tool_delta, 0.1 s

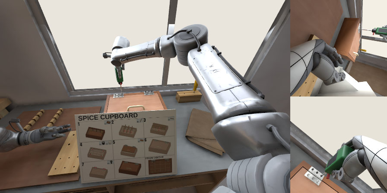R -174 328 715, -5 100 0, -27 -1 96, 36, tips 15 27 133, 26 78 135, 8 80 135, -11 46 60. L -402 457 373, 94 -33 -5, -28 -69 -66, 24, tips 15 -30 134, 26 -70 135, 6 -70 136, -11 -44 71. Base. Head -26 35. Camera 593, 0 58 82, 100 0 0

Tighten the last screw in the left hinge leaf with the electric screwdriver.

R499500505500500502485t505529491i498484496m498485496r500499501 L500500500500500500499t500500500r500500500 B500500500
